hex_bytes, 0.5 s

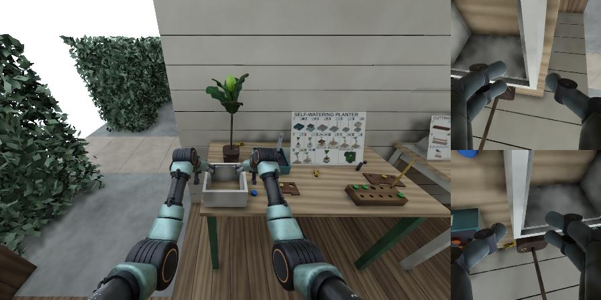R 97 544 596, -20 80 56, -98 -17 -12, 42, tips 0 -30 145, 12 29 146, -12 29 146. L -99 546 596, 20 81 56, -98 16 12, 42, tips 0 30 146, 12 -29 147, -12 -29 147. Base. Head 0 35. Camera 1504, 0 57 82, 100 0 0

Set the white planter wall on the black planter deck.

8607E88A87FE809816AAC800800800800800800800800800857814891800800800AB0800800800800800800800800800800800800800800
